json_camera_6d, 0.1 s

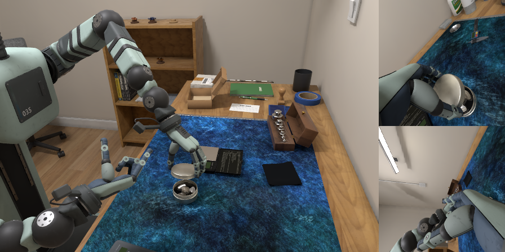R -133 47 601, 12 -91 40, 93 25 27, 60, tips 13 -10 103, 13 88 104, 5 36 62, -9 34 55. L -14 117 753, -4 95 32, -90 -17 39, 68, tips 12 0 105, 17 -79 106, 3 -80 105, -10 -76 102. Camera 562, -5 -87 -49
{"right": {"position": [-0.133, 0.047, 0.601], "rotation": [0.342, -0.343, -0.875, 0.931, 0.246, 0.268], "gripper": 0.060, "thumb": [0.013, -0.010, 0.103], "index": [0.013, 0.088, 0.104], "middle": [0.005, 0.036, 0.062], "ring": [-0.009, 0.034, 0.055]}, "left": {"position": [-0.014, 0.117, 0.753], "rotation": [-0.429, 0.272, -0.861, -0.902, -0.174, 0.394], "gripper": 0.068, "thumb": [0.012, 0.000, 0.105], "index": [0.017, -0.079, 0.106], "middle": [0.003, -0.080, 0.105], "ring": [-0.010, -0.076, 0.102]}}

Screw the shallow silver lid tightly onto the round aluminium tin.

{"right": {"position": [-0.140, 0.047, 0.589], "rotation": [0.260, -0.389, -0.884, 0.964, 0.156, 0.215], "gripper": 0.060, "thumb": [0.013, -0.010, 0.103], "index": [0.013, 0.089, 0.104], "middle": [0.005, 0.036, 0.062], "ring": [-0.009, 0.034, 0.055]}, "left": {"position": [-0.014, 0.134, 0.761], "rotation": [-0.457, 0.328, -0.827, -0.889, -0.188, 0.417], "gripper": 0.053, "thumb": [0.012, -0.012, 0.106], "index": [0.017, -0.072, 0.106], "middle": [0.003, -0.077, 0.105], "ring": [-0.011, -0.074, 0.102]}}
